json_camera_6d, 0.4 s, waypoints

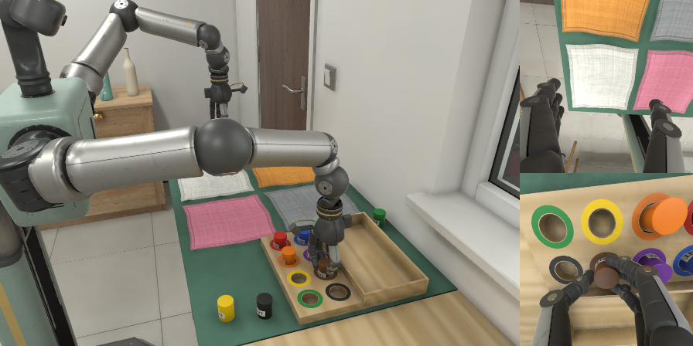R 165 226 1004, 2 89 46, -27 -44 86, 32, tips 0 -25 145, 23 8 146, 0 24 147, -23 9 147. L -131 -172 1412, 2 89 46, 27 44 -86, 126, tips 0 76 145, 23 -74 147, 0 -74 147, -23 -74 147. Base. Camera 721, -2 -89 -46
{"right": {"position": [0.165, 0.226, 1.004], "rotation": [-0.964, 0.139, -0.228, -0.266, -0.438, 0.859], "gripper": 0.032, "thumb": [0.000, -0.025, 0.145], "index": [0.023, 0.008, 0.146], "middle": [0.000, 0.024, 0.147], "ring": [-0.023, 0.009, 0.147]}, "left": {"position": [-0.131, -0.172, 1.412], "rotation": [0.963, -0.142, 0.230, 0.270, 0.437, -0.858], "gripper": 0.126, "thumb": [0.000, 0.076, 0.145], "index": [0.023, -0.074, 0.147], "middle": [0.000, -0.074, 0.147], "ring": [-0.023, -0.074, 0.147]}, "base": [0.000, 0.000, 0.000]}

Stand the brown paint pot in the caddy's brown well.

{"right": {"position": [0.165, 0.225, 1.004], "rotation": [-0.964, 0.140, -0.228, -0.266, -0.438, 0.859], "gripper": 0.032, "thumb": [0.000, -0.026, 0.145], "index": [0.023, 0.009, 0.146], "middle": [0.000, 0.025, 0.147], "ring": [-0.023, 0.010, 0.147]}, "left": {"position": [-0.131, -0.172, 1.413], "rotation": [0.963, -0.143, 0.230, 0.270, 0.437, -0.858], "gripper": 0.126, "thumb": [0.000, 0.076, 0.145], "index": [0.023, -0.074, 0.147], "middle": [0.000, -0.074, 0.147], "ring": [-0.023, -0.074, 0.147]}, "base": [0.000, 0.000, 0.000]}
